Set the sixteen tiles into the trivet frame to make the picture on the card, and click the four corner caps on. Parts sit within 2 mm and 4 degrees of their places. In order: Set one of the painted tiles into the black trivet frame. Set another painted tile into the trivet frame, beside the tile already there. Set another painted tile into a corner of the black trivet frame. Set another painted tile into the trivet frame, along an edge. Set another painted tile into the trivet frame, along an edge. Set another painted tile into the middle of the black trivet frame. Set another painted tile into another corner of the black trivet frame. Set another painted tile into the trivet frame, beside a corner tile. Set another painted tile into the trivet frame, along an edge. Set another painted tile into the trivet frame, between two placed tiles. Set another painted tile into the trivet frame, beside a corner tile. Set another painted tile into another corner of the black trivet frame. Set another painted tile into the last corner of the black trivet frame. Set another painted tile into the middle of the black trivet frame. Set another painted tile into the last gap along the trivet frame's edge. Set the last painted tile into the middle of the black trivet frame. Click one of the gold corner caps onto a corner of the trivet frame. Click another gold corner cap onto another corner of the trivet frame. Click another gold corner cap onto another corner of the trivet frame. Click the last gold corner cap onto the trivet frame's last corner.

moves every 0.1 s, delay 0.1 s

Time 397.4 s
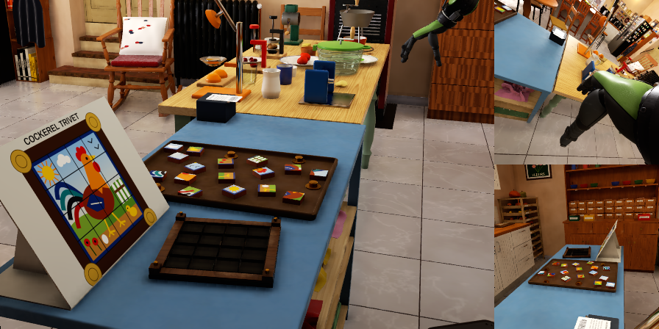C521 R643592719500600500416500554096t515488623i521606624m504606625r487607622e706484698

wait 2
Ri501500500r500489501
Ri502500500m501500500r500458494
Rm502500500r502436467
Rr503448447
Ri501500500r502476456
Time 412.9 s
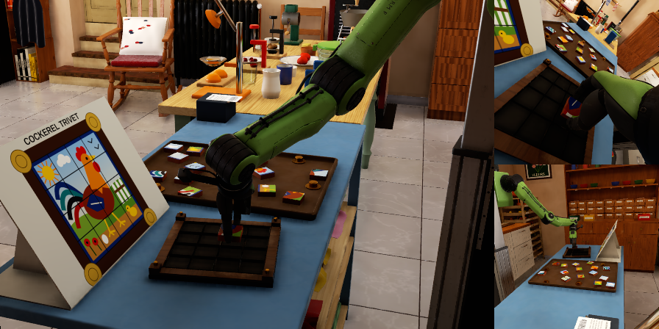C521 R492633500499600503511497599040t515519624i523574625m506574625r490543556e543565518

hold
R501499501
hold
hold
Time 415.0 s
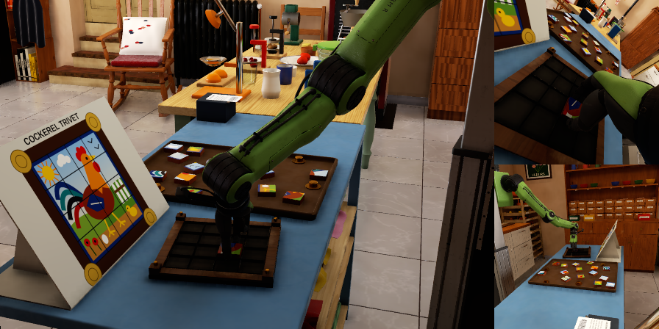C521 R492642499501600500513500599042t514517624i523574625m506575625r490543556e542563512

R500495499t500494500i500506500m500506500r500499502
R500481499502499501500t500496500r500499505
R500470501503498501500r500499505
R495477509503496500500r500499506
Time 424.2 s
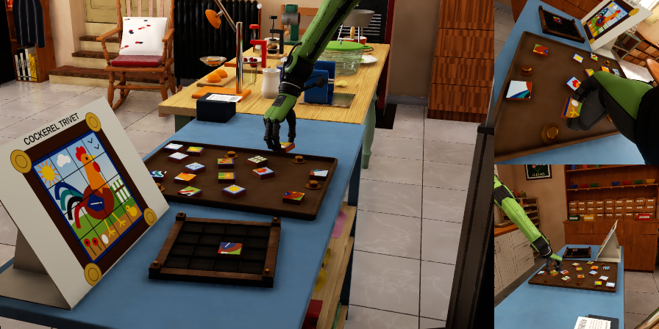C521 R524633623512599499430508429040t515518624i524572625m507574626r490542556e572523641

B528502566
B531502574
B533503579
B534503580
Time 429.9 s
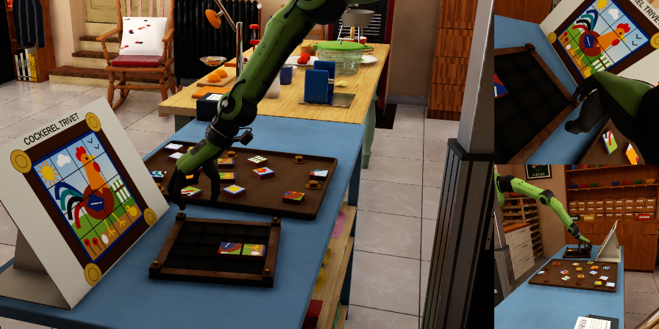C521 R473634535505600504403506475055t515511624i524582625m506581625r490540566e536526548

B492500495
B480500488
B465501479
R500500505 B452501472
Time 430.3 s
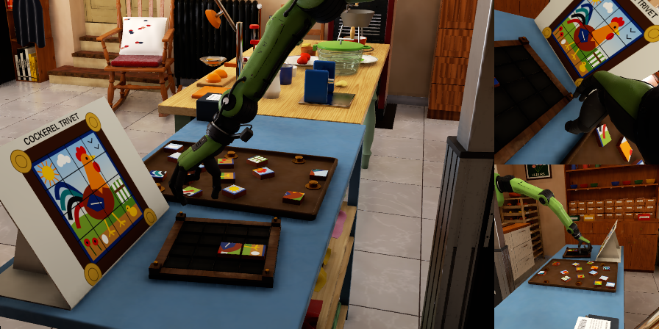C521 R473634543505600504403506478055t515511624i524582625m506581625r490540566e537526554

R500500506 B444502467
B439502464
B439502464
B443501467
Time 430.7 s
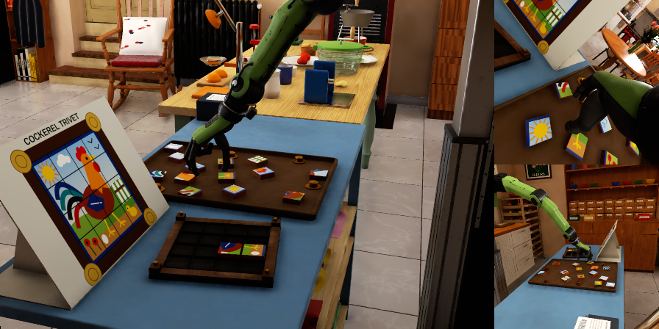C521 R478634587505600503401506488055t515511624i524582625m506581625r490540566e542526587

B451501470
B462501475
B476500484
R500499496
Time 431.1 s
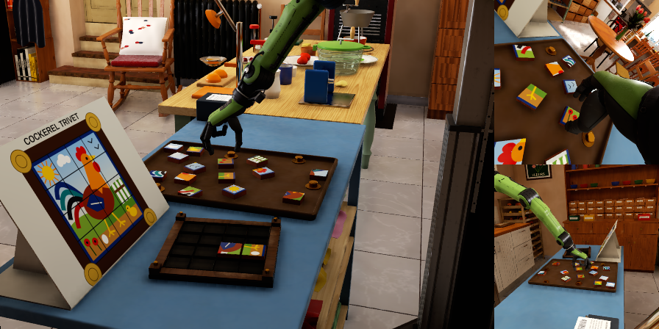C521 R485634621505600502400506496055t515511624i524582625m506581625r490540566e549526618

hold
hold
hold
R501500503
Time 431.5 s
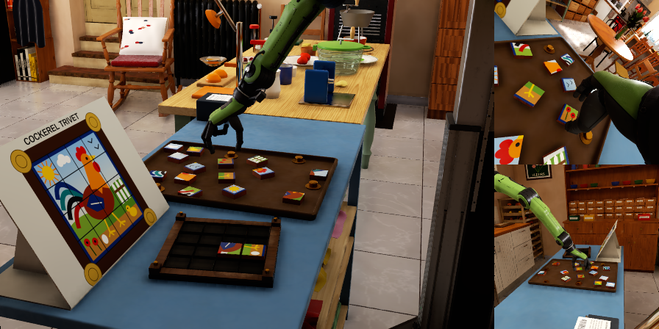C521 R485634620506600503400506496055t515511624i524582625m506581625r490540566e550526621

hold
hold
hold
hold
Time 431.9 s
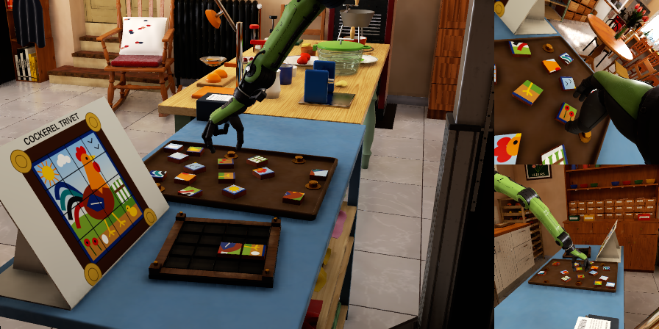C521 R485634621506600503400506496055t515511624i524582625m506581625r490540566e550526621

hold
R500501501
R500508502499500502500
R500515502498500503500
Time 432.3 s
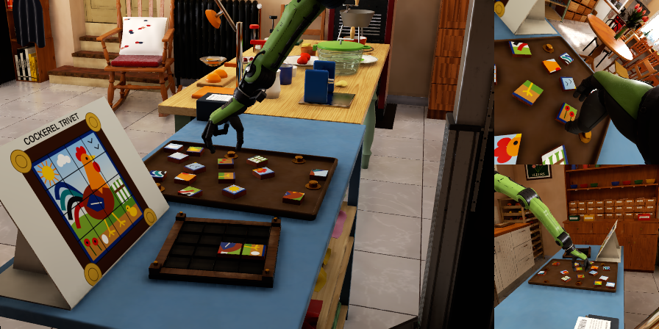C521 R485634621505600503400506496055t515511624i524582625m506581625r490540566e550526621

R501519502498499503500
R501519501499498503500
R500516500
R500511500500499502500
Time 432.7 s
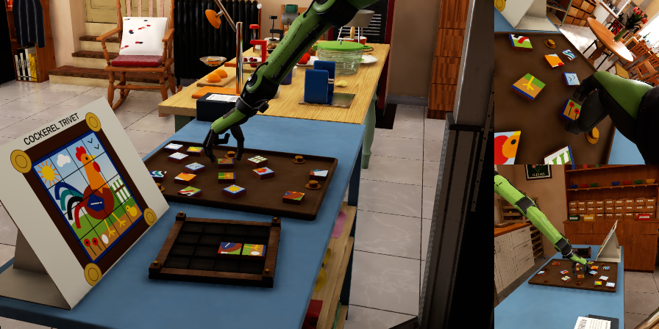C521 R485641622502600500400502495055t515511624i524582625m506581625r490540566e555537619

R500506500500499501500
hold
hold
hold
Rt500505500i500495500m500495500
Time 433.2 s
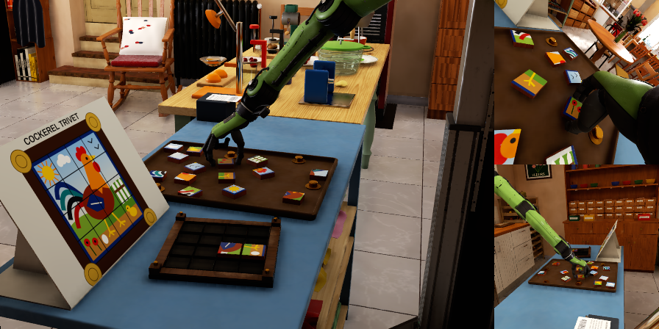C521 R485644622500600500400500493055t515511624i524582625m506581625r490540566e557542617

hold
Rt500505500i500495500
Rt500504500i500495500m500495500
Rt500504500i500495500
